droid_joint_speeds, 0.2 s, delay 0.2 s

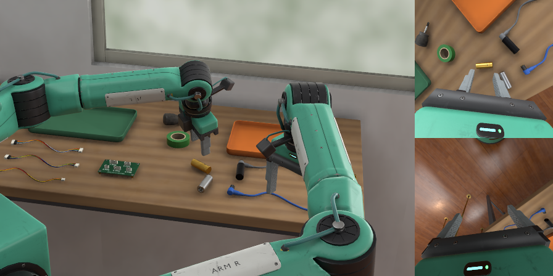R joints 101 33 -89 79 -83 98 -133, 683 -197 987, 0 0 -100, 0 100 0, 110. L joints 89 20 -83 62 -113 89 22, 808 178 910, 29 18 -94, -28 -93 -26, 44. Torso joints 519. Camera -264 -823 1736, 65 59 -48, 68 -73 3

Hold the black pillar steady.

[0.00, 0.00, 0.00, 0.00, 0.00, 0.00, 0.00, 0.00, -0.06, -0.22, 0.05, -0.22, -0.28, -0.19, 1.11, 0.60, 0.000]
